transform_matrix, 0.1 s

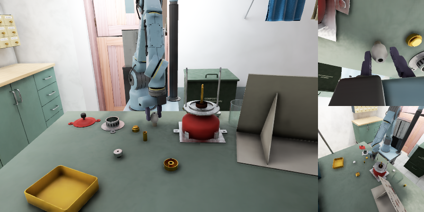R 421 119 45, 1 0 -100, 57 -82 0, 40. Base. Camera 1184 180 405, -92 -7 -39, -6 100 -3
matrix: 0.825 0.566 0.009 0.421 0.566 -0.825 0.005 0.119 0.010 0.002 -1.000 0.045; gripper: 0.040
base: 0.000 0.000 0.000

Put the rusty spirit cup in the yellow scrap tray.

matrix: 0.824 0.566 0.009 0.420 0.566 -0.824 0.005 0.121 0.010 0.001 -1.000 0.075
